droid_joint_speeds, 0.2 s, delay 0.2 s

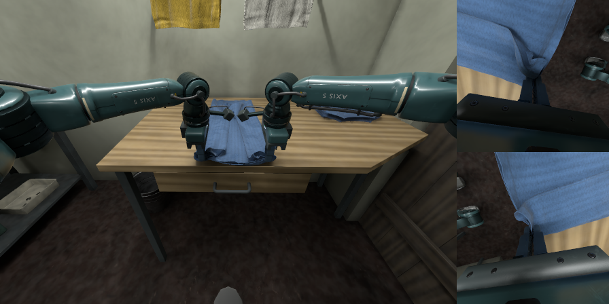R joints 110 26 -109 83 -77 79 144, 543 -123 825, 12 0 -99, 99 0 12, 5. L joints 103 21 -99 78 -83 85 146, 549 81 825, 12 0 -99, -99 1 -12, 4. Torso joints 193. Base. Head 0 35. Camera 118 0 1138, 82 0 -57, 0 -100 0

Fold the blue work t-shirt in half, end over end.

[0.16, 0.16, 0.05, 0.41, 0.03, 0.06, 0.25, 0.94, 0.13, 0.15, 0.06, 0.42, 0.05, 0.07, 0.27, 1.00, 0.000, 0.000, 0.000, 0.00, 0.00, 0.00]
